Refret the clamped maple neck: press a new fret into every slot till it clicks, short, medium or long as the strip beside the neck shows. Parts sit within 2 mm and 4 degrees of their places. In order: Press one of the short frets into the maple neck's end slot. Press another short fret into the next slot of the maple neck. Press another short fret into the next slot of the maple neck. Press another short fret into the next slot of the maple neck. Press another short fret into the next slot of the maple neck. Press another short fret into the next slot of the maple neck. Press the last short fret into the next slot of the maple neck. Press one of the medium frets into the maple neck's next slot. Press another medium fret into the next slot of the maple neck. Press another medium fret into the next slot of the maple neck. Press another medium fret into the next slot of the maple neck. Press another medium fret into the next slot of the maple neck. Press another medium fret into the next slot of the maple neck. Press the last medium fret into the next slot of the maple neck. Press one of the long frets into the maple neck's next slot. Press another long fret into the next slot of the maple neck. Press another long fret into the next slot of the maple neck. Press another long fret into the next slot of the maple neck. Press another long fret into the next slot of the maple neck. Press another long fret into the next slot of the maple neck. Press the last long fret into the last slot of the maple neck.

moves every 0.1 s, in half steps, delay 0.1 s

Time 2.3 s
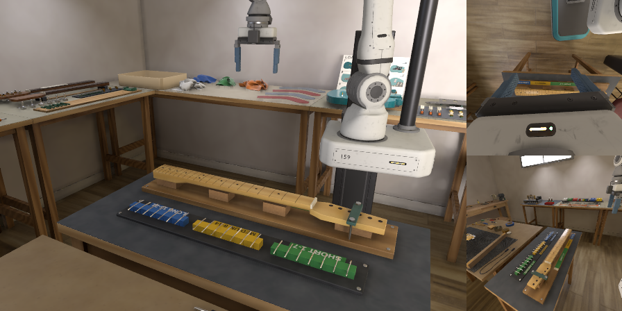C521 R517535528501600500595499468110e605448537

hold
B504500500
B512500500
B524500500
B535500500
B543500500
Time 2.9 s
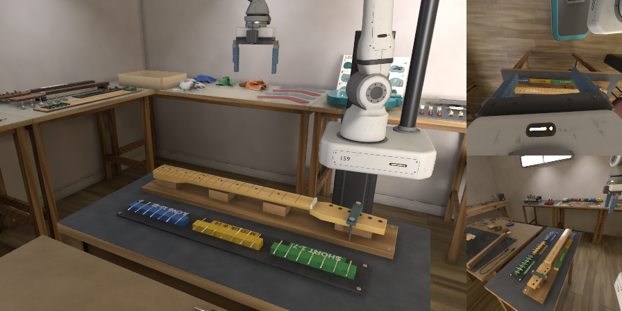C521 R515535522501600500595499468110e604448533

B546500500
B545500501
B540500501
B531500501
B518500501
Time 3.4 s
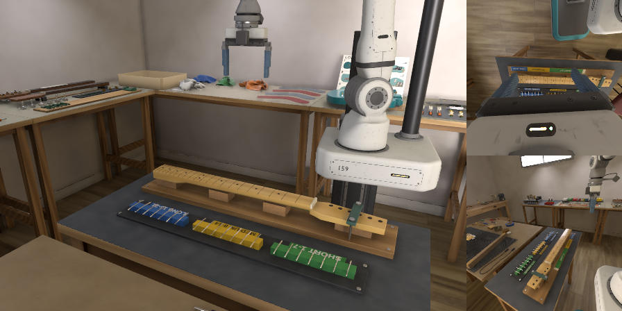C521 R508535502501600500595499468110e597448513

hold
hold
hold
hold
hold
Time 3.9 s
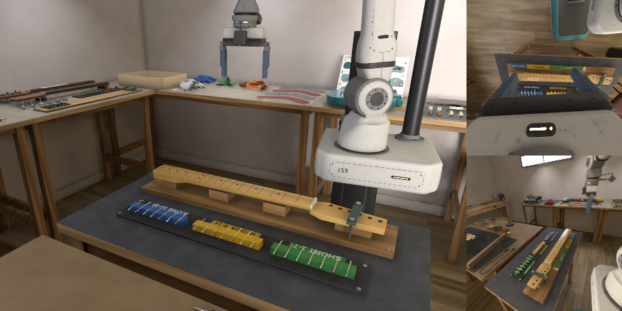C521 R507535499501600500595499468110e595448508

hold
hold
hold
R509510480500488500460 B500500500
R520520458500476500460
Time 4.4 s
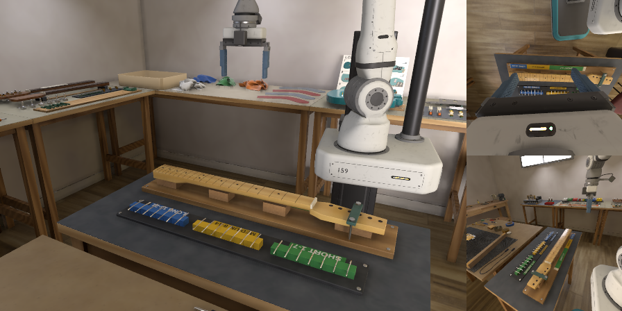C521 R507535499501600500595499468110e596448508

R532534430500468500460
R538542413500468500465
R542546406500468500500
R542548403500468500500
R544548404497468500500
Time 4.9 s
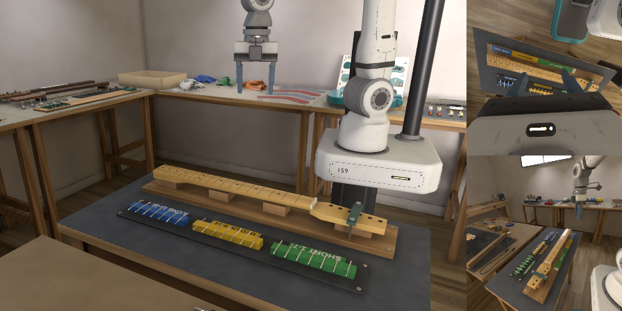C521 R516545480500600501600500494066e596448508

R544550404497468500500
R544548404497468500500
R542550403499468499500
R542550403499468499500
R544550404499468499500
